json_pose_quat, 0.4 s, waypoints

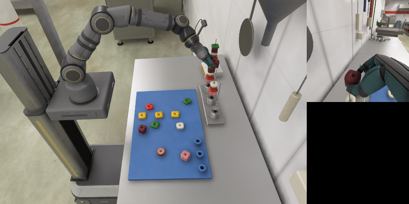R 671 -19 252, 68 0 -73, 0 -100 0, 16, tips 13 19 104, 12 57 105, 6 38 53. Base. Camera 463 -767 794, -6 70 -71, 100 1 -7
{"arm": {"position": [0.671, -0.019, 0.252], "rotation": [0.002, -0.931, 0.001, -0.364], "gripper": 0.016, "thumb": [0.013, 0.019, 0.104], "index": [0.012, 0.057, 0.105], "middle": [0.006, 0.038, 0.053]}, "base": [0.000, 0.000, 0.000]}

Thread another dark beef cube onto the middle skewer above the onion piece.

{"arm": {"position": [0.684, -0.020, 0.231], "rotation": [0.002, -0.931, 0.000, -0.366], "gripper": 0.001, "thumb": [0.014, 0.028, 0.103], "index": [0.014, 0.049, 0.103]}}
